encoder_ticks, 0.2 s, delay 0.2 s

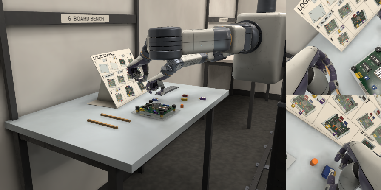R joints 69 12 -89 90 32 -73 74, 574 69 34, 3 1 -100, 98 19 3, 21, tips 16 22 106, 17 72 108, 6 44 74, -10 41 63, -21 39 58. L joints 90 81 -93 130 58 -65 57, 469 311 161, -1 0 -100, -100 0 1, 0, tips 17 -40 106, 19 -51 108, 7 -44 68, -10 -41 60, -22 -40 54. Torso joints 672. Base. Camera -324 1189 433, 64 -72 -27, -75 -66 0
2835,2183,1032,3069,2415,1217,2895,21,16,22,106,17,72,108,6,44,74,-10,41,63,-21,39,58,3071,2964,988,3531,2708,1304,2702,0,17,-40,106,19,-51,108,7,-44,68,-10,-41,60,-22,-40,54,672,0,0,2048

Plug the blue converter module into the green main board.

2892,2190,1067,3108,2478,1162,2877,21,16,22,106,17,72,108,6,44,74,-10,40,65,-21,39,59,3070,2964,988,3531,2707,1304,2702,0,18,-41,105,20,-49,106,7,-44,68,-10,-41,60,-21,-40,54,673,0,0,2048
